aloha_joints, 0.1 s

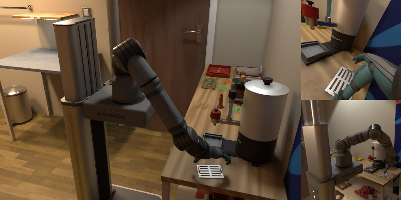R joints 68 62 32 96 32 35 -86, 446 -153 49, -9 43 -90, 96 28 3, 81, tips 13 -17 99, 18 96 100, 3 97 102. Torso joints 578. Base. Camera 475 -962 661, -28 86 -42, 95 30 -1
[1.190, 1.086, 0.552, 1.683, 0.555, 0.615, -1.504, 1.00, 0.013, -0.017, 0.099, 0.018, 0.096, 0.100, 0.003, 0.097, 0.102, 0.578, 0.000, 0.000, 0.000]

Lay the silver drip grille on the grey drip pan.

[1.189, 1.106, 0.549, 1.674, 0.553, 0.605, -1.514, 1.00, 0.013, -0.017, 0.099, 0.018, 0.096, 0.100, 0.004, 0.097, 0.102, 0.578, 0.000, 0.000, 0.000]
